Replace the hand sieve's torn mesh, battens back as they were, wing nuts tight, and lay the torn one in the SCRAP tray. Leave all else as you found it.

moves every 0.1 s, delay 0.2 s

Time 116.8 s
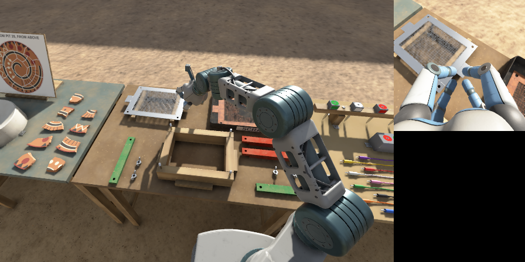C550 R485643420469577556588545488025t500478657i522500657m500522657r479500657e543572326 E509550

hold
R500500500
hold
hold
hold
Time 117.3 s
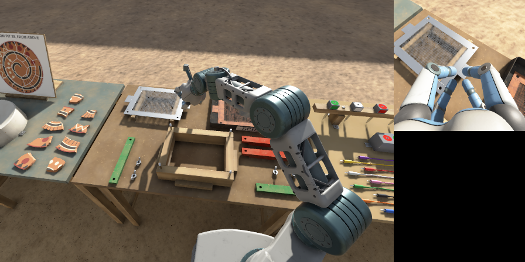C550 R485643420469577556588545488025t500478657i522500657m500522657r479500657e543572326 E509550

R500514500
R500527500500500501500
R500532500
R500528500
R500526499502500501500
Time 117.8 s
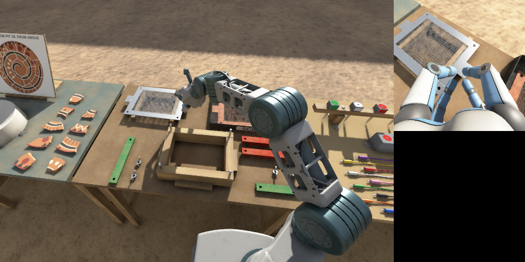C550 R485648420468577556588545488025t500478657i522500657m500522657r479500657e542574327 E509550

R499522500504500502500
R499514500507500504500
R499508499509500505500
R500504500511500506500
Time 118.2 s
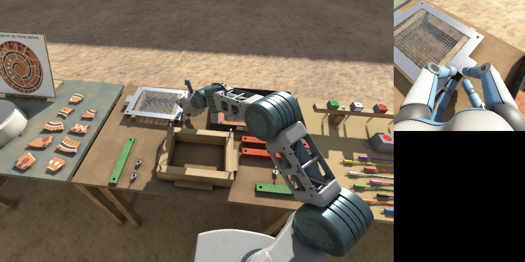C550 R484659420467575558587547489025t500478657i522500657m500522657r479500657e541579328 E509550

R500503502511500506500
R502503505510500506500
R502502508509500505500e505512500
R503501512506500503500e504513504
